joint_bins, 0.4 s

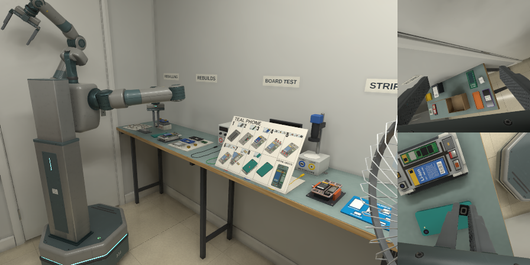R joints 106 69 -104 130 -86 86 25, 449 -354 922, 0 0 -100, -58 82 0, 16. L joints 145 -8 -1 92 -147 -105 -118, -22 335 1539, -19 64 -75, 64 -49 -59, 128. Torso joints 642. Base. Camera -1104 -1291 1345, 90 34 -26, 36 -93 0

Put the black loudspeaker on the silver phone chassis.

120 172 128 133 114 133 42 27 128 128 128 128 128 128 128 255 128 128 128 128
